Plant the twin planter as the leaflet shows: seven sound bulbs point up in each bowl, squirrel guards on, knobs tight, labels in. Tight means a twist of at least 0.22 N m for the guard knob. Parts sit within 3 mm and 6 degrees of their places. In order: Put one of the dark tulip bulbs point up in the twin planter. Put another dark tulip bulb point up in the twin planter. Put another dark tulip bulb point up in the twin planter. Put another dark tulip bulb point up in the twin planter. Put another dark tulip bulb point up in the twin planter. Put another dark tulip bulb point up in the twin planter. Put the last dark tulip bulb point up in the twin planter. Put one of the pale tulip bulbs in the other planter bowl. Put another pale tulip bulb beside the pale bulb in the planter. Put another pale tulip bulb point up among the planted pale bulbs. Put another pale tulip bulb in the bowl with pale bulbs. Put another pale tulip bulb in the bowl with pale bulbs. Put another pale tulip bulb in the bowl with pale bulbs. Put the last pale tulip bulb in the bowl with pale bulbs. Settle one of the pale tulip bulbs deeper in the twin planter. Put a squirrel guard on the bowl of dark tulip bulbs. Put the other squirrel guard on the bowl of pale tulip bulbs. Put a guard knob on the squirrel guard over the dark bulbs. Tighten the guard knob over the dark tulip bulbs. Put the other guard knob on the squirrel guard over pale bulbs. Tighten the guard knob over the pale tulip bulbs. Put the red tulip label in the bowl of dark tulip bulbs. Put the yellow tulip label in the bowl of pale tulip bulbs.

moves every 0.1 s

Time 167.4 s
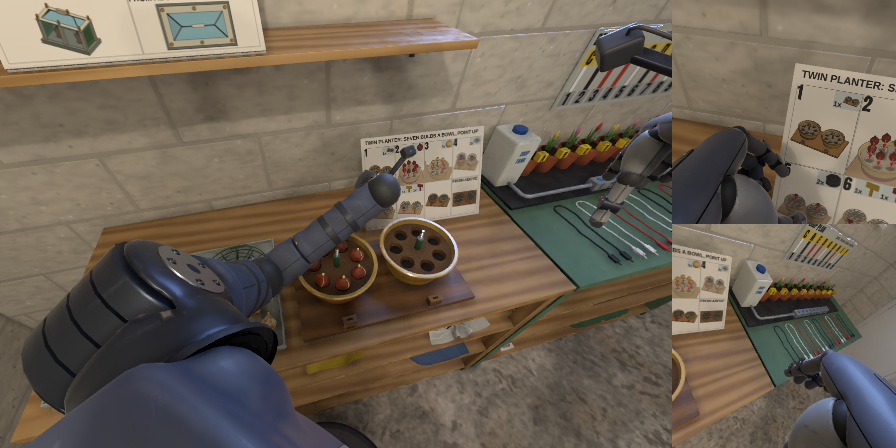C548 R590563315500600500568500573096t515488623i521606624m504606625r487607622l472604602e615544230 L533631397549577542566499425024t515480624i515426625m506456574r490460566l478461559e465623319 E543547

B500500563
B500500555
R501500499 B500500545
L502500499 B500500535
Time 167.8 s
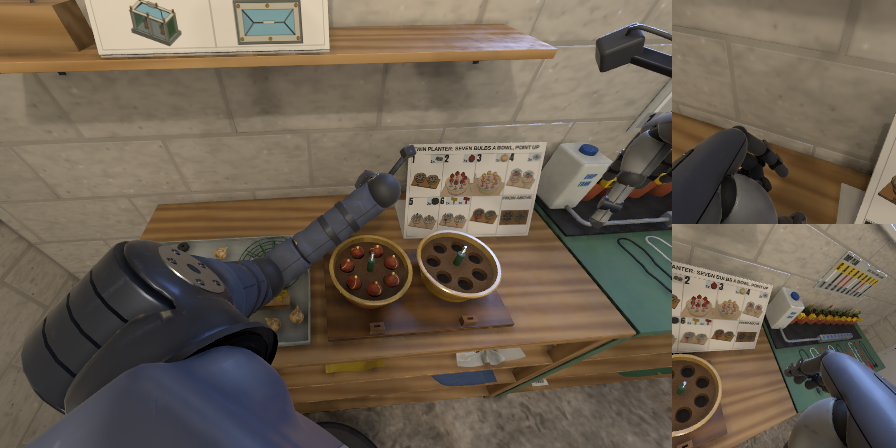C548 R590563315500600500568500573096t515488623i521606624m504606625r487607622l472604602e615544232 L533631397549577541566499425024t515480624i515426625m506456574r490460566l478461559e463623318 E543547

R502500498 B500500524
L502499499 B499500512
R502500498 L502499499500501500500
hold
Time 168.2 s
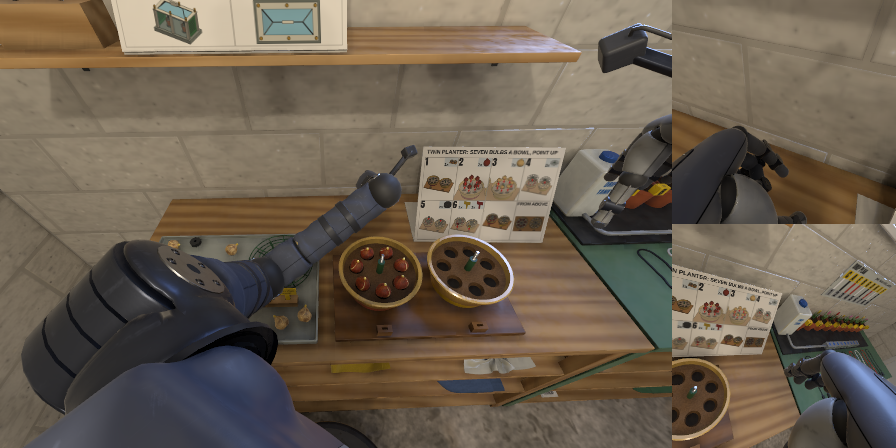C548 R591563315500600500568500573096t515488623i521606624m504606625r487607622l472604602e615544233 L534631397549577541565499424024t515480624i515426625m506456574r490460566l478461559e462623318 E543547

hold
hold
hold
hold
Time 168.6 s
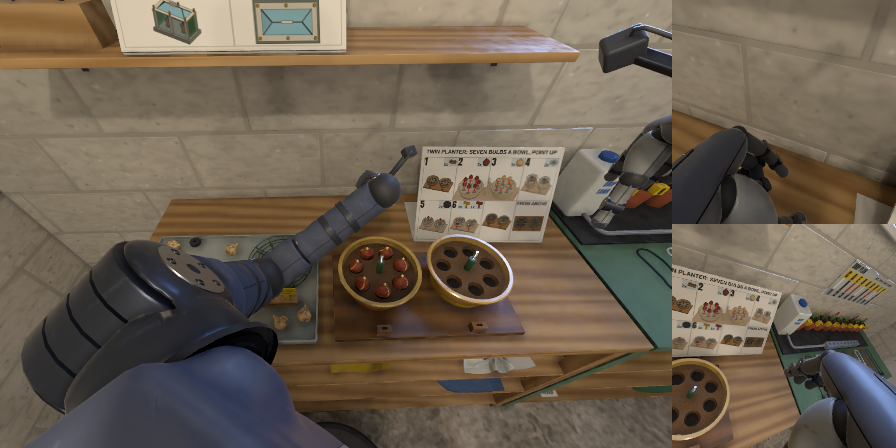C548 R591563315500600500568500573096t515488623i521606624m504606625r487607622l472604602e615544233 L534631397549577541565499424024t515480624i515426625m506456574r490460566l478461559e462623318 E543547

R500499499
hold
hold
L498499500t500501500i500499500
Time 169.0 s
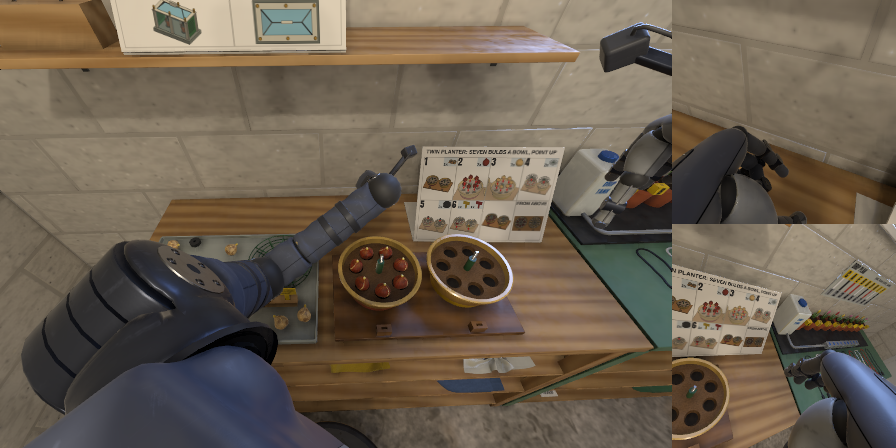C548 R591563315500600500568500573096t515488623i521606624m504606625r487607622l472604602e615544233 L534630397549577541565499424024t515480624i515426625m506456574r490460566l478461559e462623318 E543547

L489495502497503503500t500505500i500495500
L478491503493505505500
L466491503491507506500
L455495502491508507500
